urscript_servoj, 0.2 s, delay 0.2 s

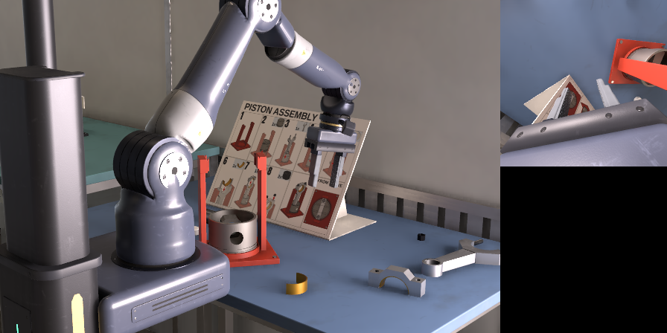R joints 1 47 70 3 73 101, 552 3 149, -17 5 -98, -96 23 18, 51. Torso joints 523. Base. Camera -803 -1074 624, 70 67 -25, 69 -72 0
servoj([0.0189, 0.8167, 1.2280, 0.0539, 1.2719, 1.7668])
rq_move(136)
set_torso([0.523])
set_base([0.000, 0.000, 0.0000])

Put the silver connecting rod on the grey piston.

servoj([0.2088, 0.9647, 1.0363, 0.0119, 1.3014, 2.1456])
